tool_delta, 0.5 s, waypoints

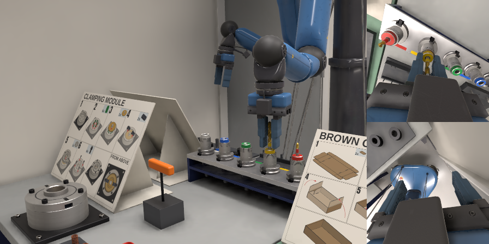R 153 193 1678, -18 98 -4, -24 -1 97, 94. L 201 263 951, 0 100 0, -84 0 54, 21. Base. Camera 427, -1 21 98, 100 5 0

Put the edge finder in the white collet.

R500501500 L443527490500499511507 B500500500
